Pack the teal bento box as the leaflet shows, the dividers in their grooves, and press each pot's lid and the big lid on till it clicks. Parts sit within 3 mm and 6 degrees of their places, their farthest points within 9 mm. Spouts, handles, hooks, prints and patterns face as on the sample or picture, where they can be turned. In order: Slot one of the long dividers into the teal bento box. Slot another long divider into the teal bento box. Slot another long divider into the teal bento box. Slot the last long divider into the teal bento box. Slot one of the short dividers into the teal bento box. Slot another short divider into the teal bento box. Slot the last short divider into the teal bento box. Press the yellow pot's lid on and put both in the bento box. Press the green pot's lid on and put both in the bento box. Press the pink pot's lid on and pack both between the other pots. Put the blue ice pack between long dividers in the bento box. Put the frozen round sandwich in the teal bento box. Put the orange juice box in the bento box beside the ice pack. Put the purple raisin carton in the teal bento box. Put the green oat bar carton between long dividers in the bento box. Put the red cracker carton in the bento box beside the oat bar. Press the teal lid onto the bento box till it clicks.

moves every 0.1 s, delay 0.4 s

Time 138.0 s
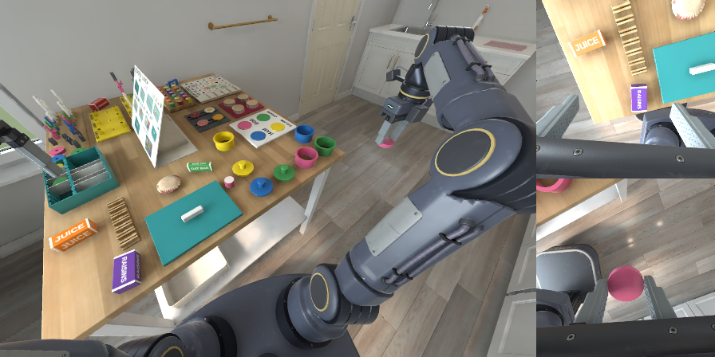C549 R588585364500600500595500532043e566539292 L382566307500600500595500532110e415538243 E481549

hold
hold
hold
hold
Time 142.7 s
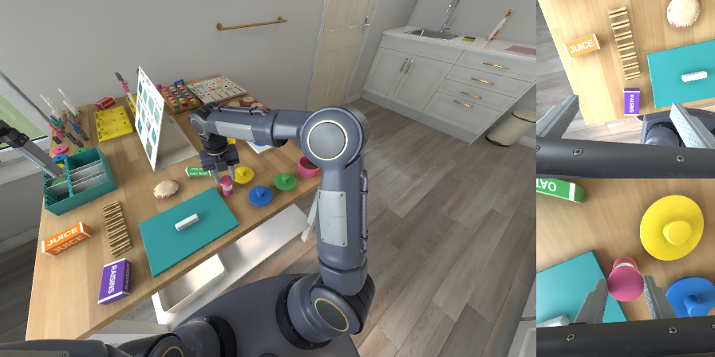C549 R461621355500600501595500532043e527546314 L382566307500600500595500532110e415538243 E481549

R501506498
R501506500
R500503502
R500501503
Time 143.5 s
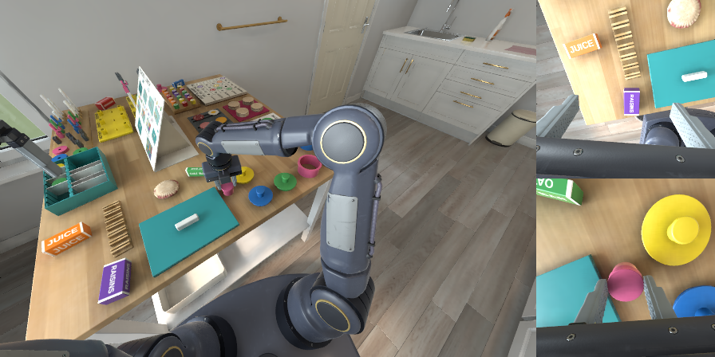C549 R462627355494599516595500532043e530543310 L382566307500600500595500532110e414538243 E481549

R501502499494500498500
R501502500497500499500
hold
hold
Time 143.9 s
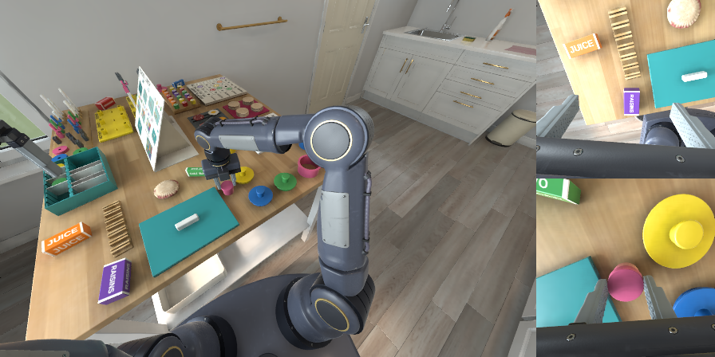C549 R461628355497600506595500532043e527546314 L382566307500600500595500532110e415538243 E481549

R501499499500500500500
hold
R501500499
R501504499
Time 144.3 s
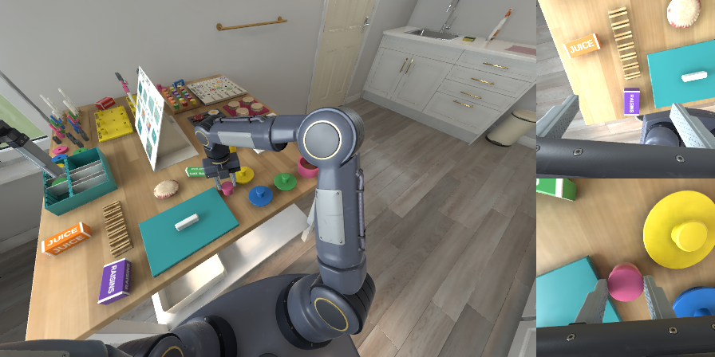C549 R461629355500600500595500532043e526547316 L382566307500600500595500532110e414538243 E481549

R501507499
R501511499
R501515499
R501514499
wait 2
R501508499
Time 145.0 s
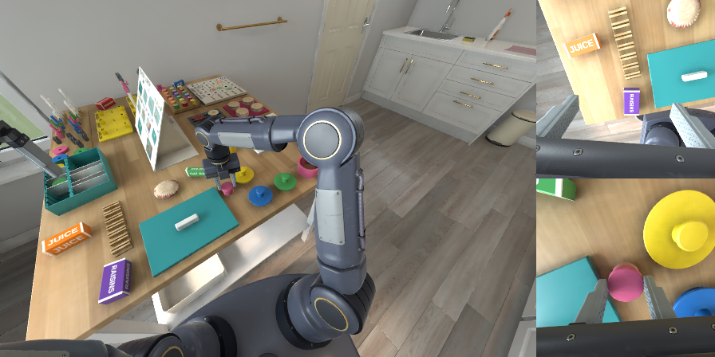C549 R461630356499600501595500532043e525547317 L382566307500600500595500532110e414538243 E481549

R501501499
R501487499
R501470499
R505457498
R511456497
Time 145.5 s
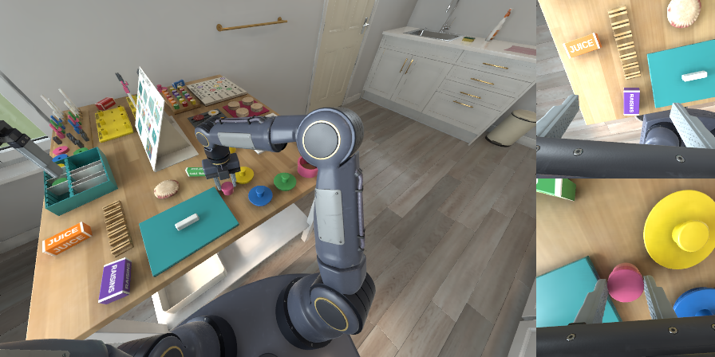C549 R461630356499600501595500532043e525548317 L381566308500600500595500532110e414538244 E481549

R522458495
R534462493
R543469491
R546474491
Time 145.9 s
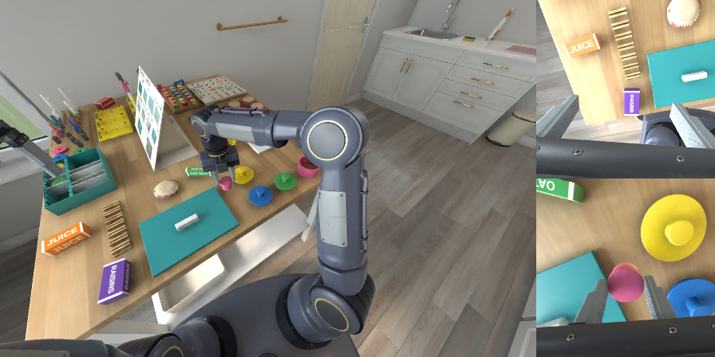C549 R461622355500600500595500532043e527546314 L382566307500600500595500532110e415538243 E481549

R547476491
R547477490
R547477490
R548476490
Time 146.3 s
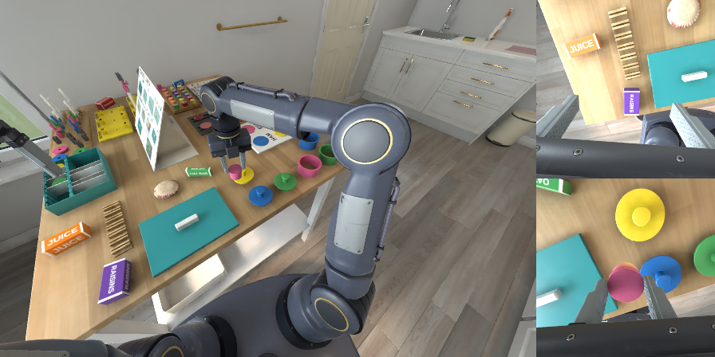C549 R474604353499600501595501532043e538541306 L382566307500600500595500532110e414538243 E481549

R547477491
R547477491
R547476490
R546477490
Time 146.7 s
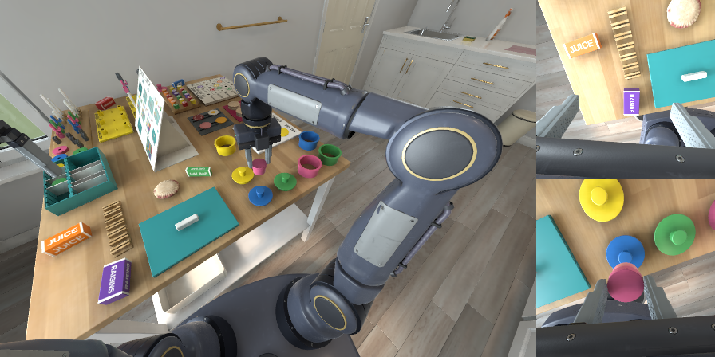C549 R494594349499600501595501532043e553537296 L382566307500600500595500532110e414538243 E481549

R541479491
R535482493
R525487495
R515492496
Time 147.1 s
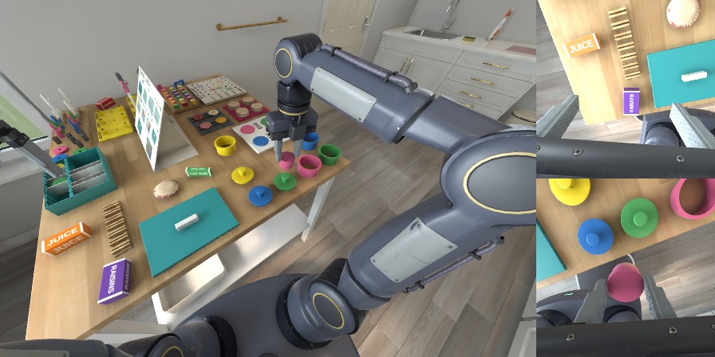C549 R514584345499600500595501532043e563537284 L382566307500600500595500532110e414538243 E481549

R507496497
hold
hold
hold
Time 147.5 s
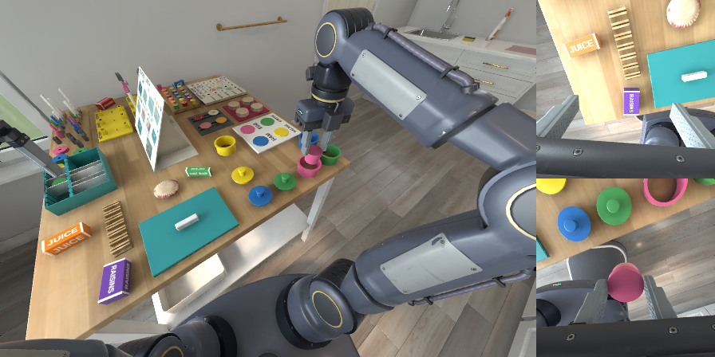C549 R528577343499600501595501532043e568538277 L382566307500600500595500532110e414538243 E481549

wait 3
R500500499
hold
hold
R500499499
hold
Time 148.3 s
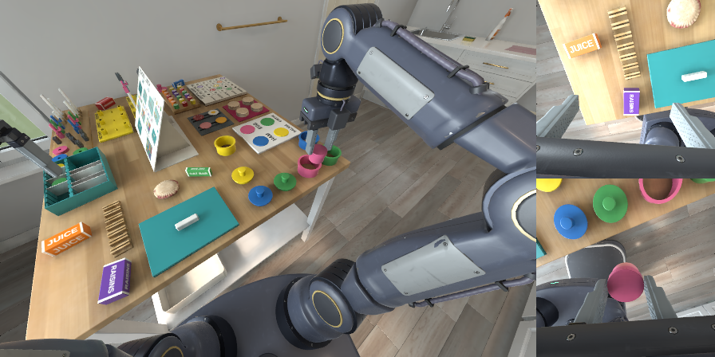C549 R530576342500600500595500532043e568538276 L382566307500600500595500532110e414538243 E481549

B497505499
B492514498
B485524496
B480533494
B475541493
B472548492
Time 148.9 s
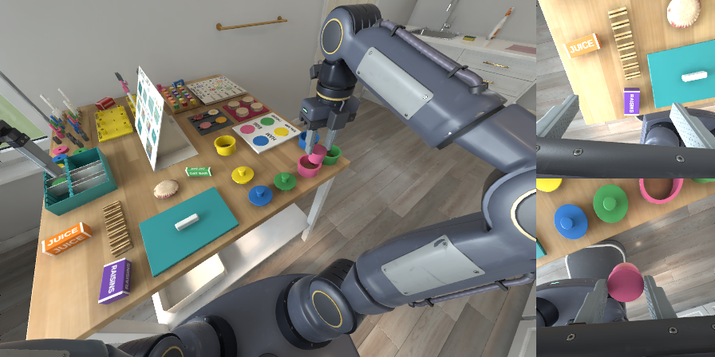C549 R530576342499600500595501532043e568538276 L381566307500600500595500532110e414538243 E481549

B468554491
B466556490
B465558490
B465558490
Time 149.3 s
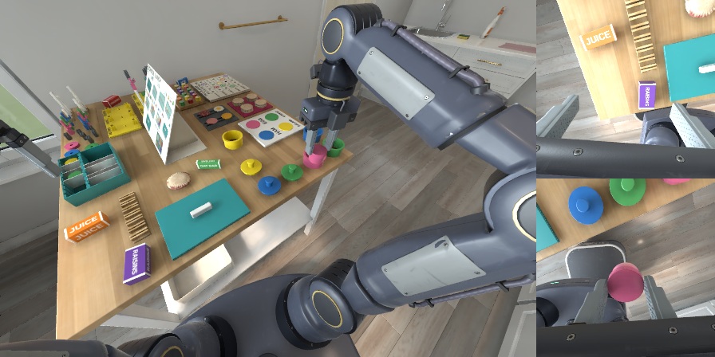C549 R530576342499600500595500532043e568538276 L381566307500600500595500532110e414538243 E481549

B467556490
B468553490
B472546492
B476540493
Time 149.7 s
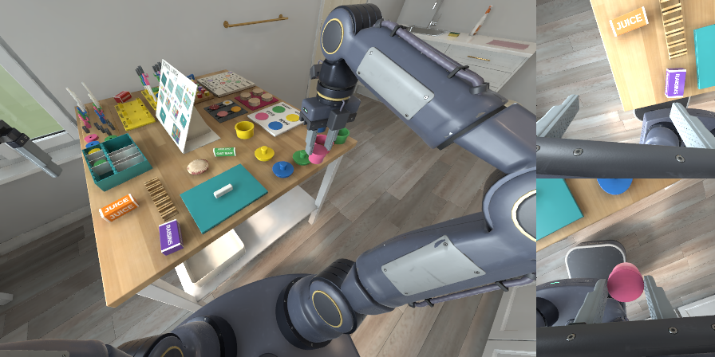C549 R530576342500600501595500532043e571538280 L382566307500600500595500532110e416538246 E481549

B481531494
B486523496
B492513498
B498506499
